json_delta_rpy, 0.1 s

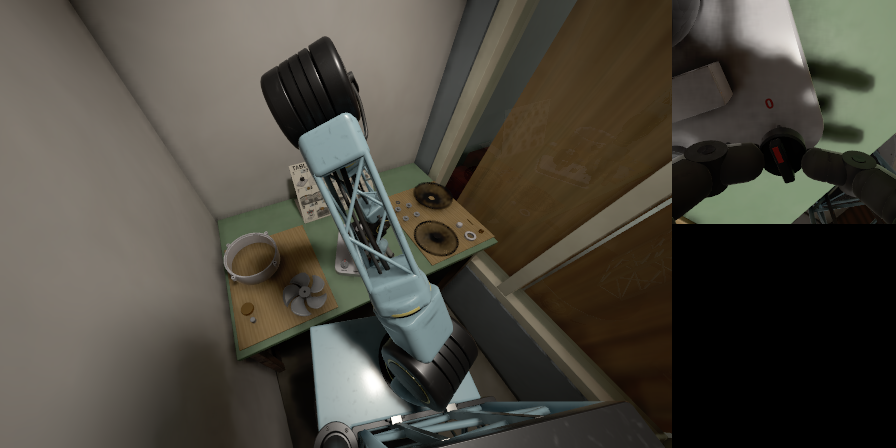R 447 -25 862, -3 -4 -100, -60 -80 6, 25, tips 0 -26 159, 30 96 176, 0 22 160, -30 96 176. Base. Camera 14 191 1700, 61 -10 -78, -16 -99 0

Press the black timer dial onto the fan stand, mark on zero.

{"arm": {"position": {"x": 0.3, "y": -0.1, "z": -5.4}, "rotation": {"roll": 0.4, "pitch": -0.1, "yaw": -0.5}, "grip": 0.07}}
